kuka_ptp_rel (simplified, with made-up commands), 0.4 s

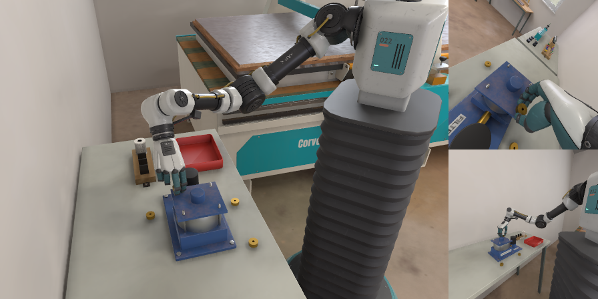R joints 31 38 75 65 -89 -56, 512 -419 142, 0 -1 -100, 63 78 -1, 16, tips 17 31 124, 24 62 125, 6 63 125, -10 42 56, -22 41 51. Torso joints 457. Base. Camera 1114 103 754, -72 -44 -53, -52 86 -1

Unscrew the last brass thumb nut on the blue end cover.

PTP_REL {A1 8.53, A2 -2.79, A3 -12.10, A4 -1.69, A5 -9.23, A6 -18.02}
GRIP(14.8)
SET_thumb({thumb_x -0.4, thumb_y -30.9, thumb_z 13.0})
SET_index({index_x 2.6, index_y 14.2, index_z 5.0})
SET_middle({middle_x 0.6, middle_y 15.6, middle_z 6.9})
